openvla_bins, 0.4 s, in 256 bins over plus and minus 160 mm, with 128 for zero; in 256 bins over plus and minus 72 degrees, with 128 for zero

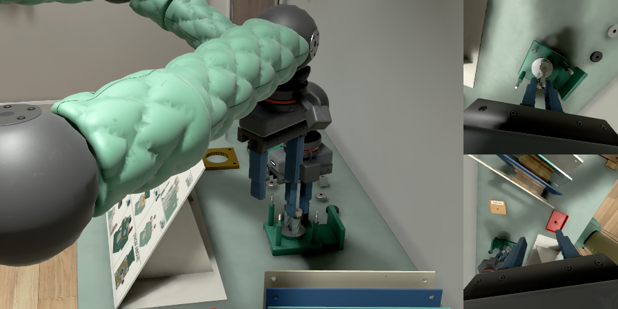R 61 37 1078, -3 88 47, -72 31 -63, 58. L 124 100 1452, -1 89 46, 91 -18 38, 17. Camera 845, 2 -89 -46

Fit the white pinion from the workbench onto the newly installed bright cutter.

128 128 128 128 128 128 136 128 129 127 128 128 128 25
